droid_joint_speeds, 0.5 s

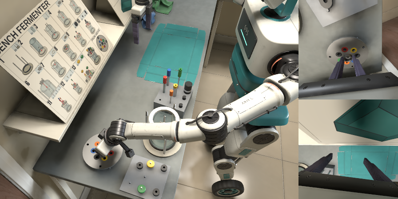R joints 103 37 -97 76 -80 94 -118, 550 -240 232, 0 0 -100, -39 -92 0, 128. L joints 79 31 -98 41 -74 50 -26, 704 298 42, 38 -23 -90, 50 87 -1, 34. Torso joints 386. Base. Camera 501 791 973, 1 -63 -77, -100 -2 0

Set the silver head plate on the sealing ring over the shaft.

[0.01, 0.02, 0.00, 0.03, 0.00, 0.00, 0.01, 0.00, 0.11, 0.08, -0.03, 0.16, -0.05, 0.05, 0.12, 0.85, 0.000, 0.000, 0.000, 0.000]
